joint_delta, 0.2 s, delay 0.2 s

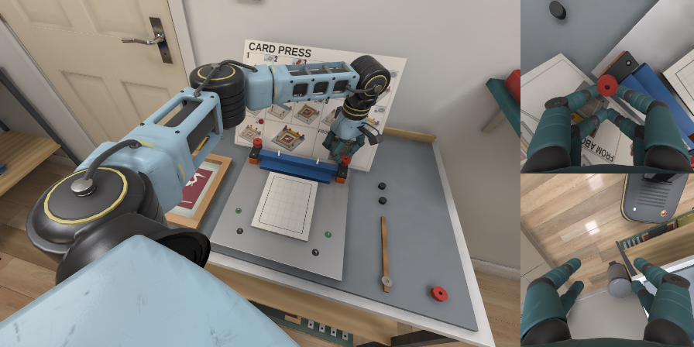R joints 143 91 -133 133 97 -98 -54, 336 -324 153, 0 0 -100, -13 99 0, 70, tips 19 -43 131, 19 43 131, -19 43 131, -19 -43 131. L joints 84 37 -86 69 -95 89 -163, 579 242 74, 0 0 -100, -97 26 0, 16, tips 19 16 129, 19 -16 130, -19 -5 128, -19 5 128. Torso joints 639. Base. Head 47 50. Camera 106 57 535, 44 47 -77, 73 -68 0

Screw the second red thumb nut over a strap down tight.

R500500500500500500500499t500500500i500500500m500500500r500500500 L496515504536498504711511t500506501i500493500m500493501r500507501 B500500500
